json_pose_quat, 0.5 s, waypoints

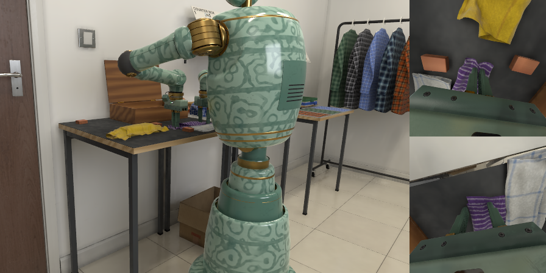R 404 -157 815, 2 0 -100, -100 0 -2, 43. L 405 42 814, 0 0 -100, 100 0 0, 5. Base. Camera -647 1052 1094, 64 -74 -22, -75 -66 4
{"right": {"position": [0.404, -0.157, 0.815], "rotation": [0.007, -0.709, 0.705, -0.007], "gripper": 0.043}, "left": {"position": [0.405, 0.042, 0.814], "rotation": [0.002, 0.708, 0.706, -0.001], "gripper": 0.005}, "base": [0.000, 0.000, 0.000]}

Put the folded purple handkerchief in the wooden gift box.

{"right": {"position": [0.394, -0.157, 0.824], "rotation": [0.004, -0.708, 0.706, 0.000], "gripper": 0.040}, "left": {"position": [0.405, 0.043, 0.812], "rotation": [0.001, 0.708, 0.706, -0.001], "gripper": 0.007}}
